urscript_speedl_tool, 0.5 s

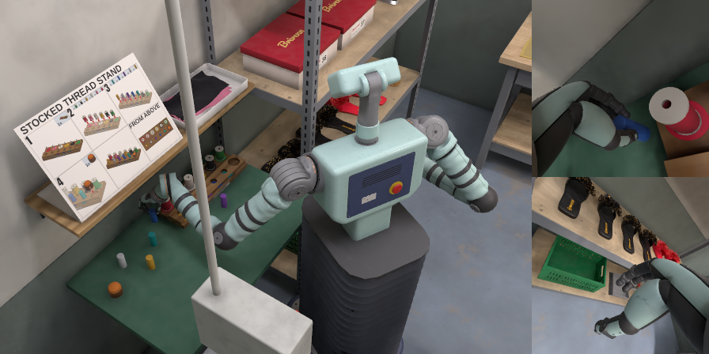R 452 1534 1512, 0 100 0, -44 0 90, 55, tips 13 5 105, 18 73 105, 3 73 106. L -449 1489 1322, 0 100 0, 97 0 -25, 17, tips 13 -24 104, 18 -53 105, 3 -55 105. Base. Camera 1544, -2 71 71, 100 2 0

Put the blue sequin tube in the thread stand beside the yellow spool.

speedl(in_tool([0.000, 0.000, 0.000, 0.00, 0.00, 0.00]), a=5) # right
rq_move(79) # right
set_thumb([0.000, 0.000, 0.000]) # right
set_index([0.000, 0.000, 0.000]) # right
set_middle([0.000, 0.000, 0.000]) # right
speedl(in_tool([-0.004, 0.056, -0.083, -0.02, 0.01, 0.05]), a=5) # left
rq_move(246) # left
set_thumb([0.000, 0.000, 0.000]) # left
set_index([0.000, 0.000, 0.000]) # left
set_middle([0.000, 0.000, 0.000]) # left
set_base([0.000, 0.000, 0.000])
